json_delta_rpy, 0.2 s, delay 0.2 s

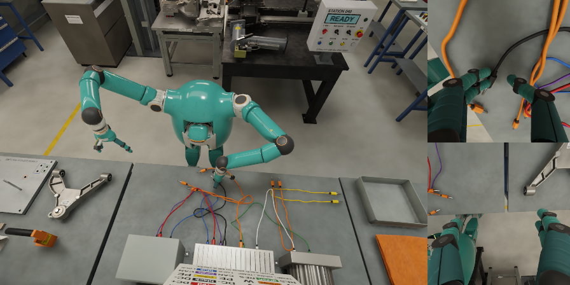R 346 -380 1145, -1 -1 -100, 0 -100 1, 126, tips 0 -75 146, 12 74 147, -12 74 147. L 337 125 853, -4 -10 -99, 96 -27 -1, 28, tips 0 23 146, 12 -22 146, -12 -22 147. Base. Camera 879 150 1972, -59 -5 -80, -8 100 0

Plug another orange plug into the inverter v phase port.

{"left": {"position": {"x": -0.2, "y": -0.4, "z": 5.5}}}
